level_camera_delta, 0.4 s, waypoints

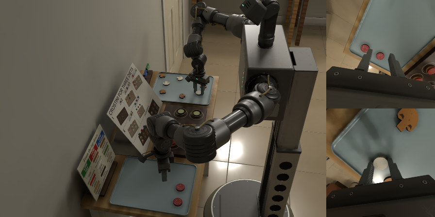R 138 1326 1692, 0 100 0, -80 0 59, 36. L -62 1210 997, 0 100 0, -14 0 99, 42. Base. Camera 1346, -3 65 76, 100 5 0

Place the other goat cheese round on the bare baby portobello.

R498472488500500500499 L500500500 B500500500
